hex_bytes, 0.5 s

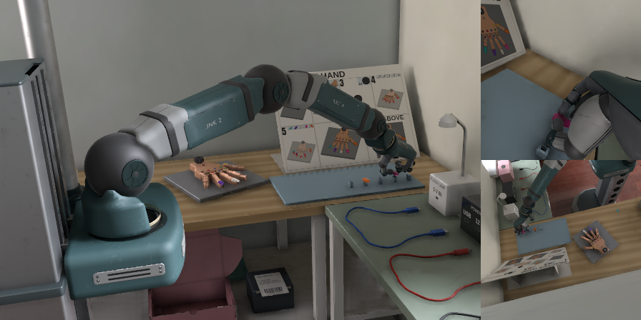R 382 564 1450, -6 92 38, 97 -4 23, 3, tips 18 33 107, 18 58 108, 7 43 69. Base. Camera 591, -2 32 95, 100 6 0

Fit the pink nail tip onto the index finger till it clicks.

86378A73B80B8077EEFCF800800800800800800800800800800800800
